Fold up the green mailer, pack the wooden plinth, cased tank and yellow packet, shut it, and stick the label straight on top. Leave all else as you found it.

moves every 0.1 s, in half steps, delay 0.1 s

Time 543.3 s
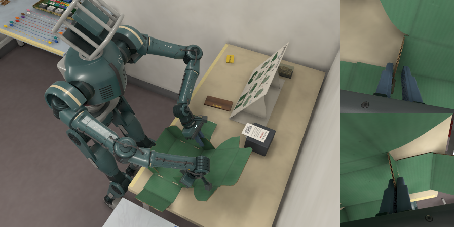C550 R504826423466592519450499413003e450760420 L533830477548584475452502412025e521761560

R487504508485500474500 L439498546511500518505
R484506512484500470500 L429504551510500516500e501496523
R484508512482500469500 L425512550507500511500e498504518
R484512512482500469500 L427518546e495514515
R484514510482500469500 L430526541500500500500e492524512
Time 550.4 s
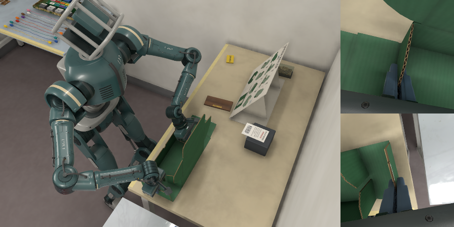C550 R477823411504600509452509413003e402754387 L523839482544587478453502412002e519766560

R518466529469500519500
R521464534471500518500
R523464541474500515500 L501510504
R525466546479500512500
R527468546482500509500e567480534
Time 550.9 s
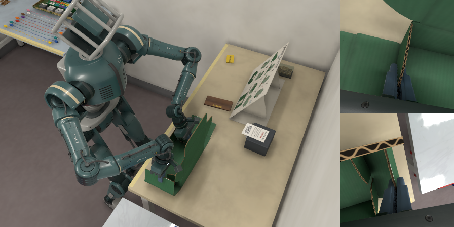C550 R482814419487597480453476415003e421750393 L523838482544587477452501412003e519766561

R527472546487500507500e559480533
R529476547
R529482549
R529488549
R523494539
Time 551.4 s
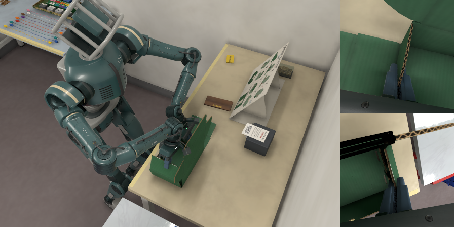C550 R489807432483595472454468417003e438746404 L523838482544587478453502412002e519766561

R512498521
R505500506
R502500501
hold
R503500503503498497510
R508500509506498495500
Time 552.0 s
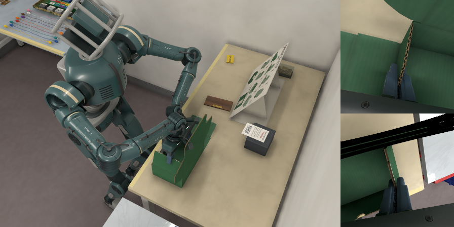C550 R491807435483595473454468417002e440746405 L523838482544587478453501412002e519766561

R512502516510500495519
R517508526515500492500
R521516532518500489507
R523524534521500488500
R521532534523500486500
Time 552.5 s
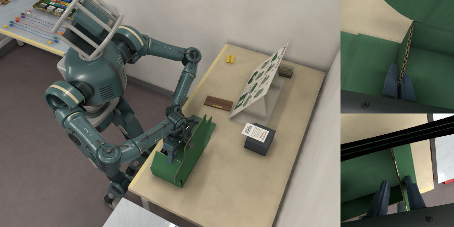C550 R494808440489598483453480414028e440749405 L523838482544587478453502412002e519766561

R518544531526500485500
R514554523521500488500e487532496
R508560513
R501562503
R495562490
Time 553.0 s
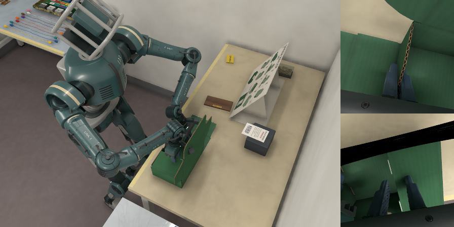C550 R498821447499600500452499412028e437758405 L523838482544587478453502412002e519766560

R489558482495500496497
R485550474483500488500
R486542472474502481500 L500512506
R485538474469504480500 L501512509
R488532473470504482500 L503514509
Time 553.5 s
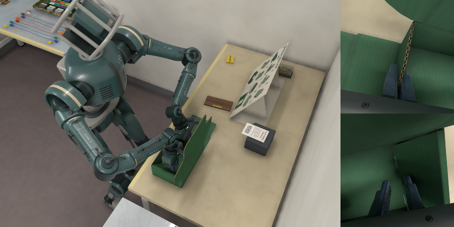C550 R495833443507599489451494413025e433762404 L523838482544587478452502412002e519766560

R489524475475504488500 L503514511
R488518471479504493500e498502499 L504514514
R484518464484504499503e497498497 L505516516
R482518459489504501500 L509516519
R482516459 L512518523
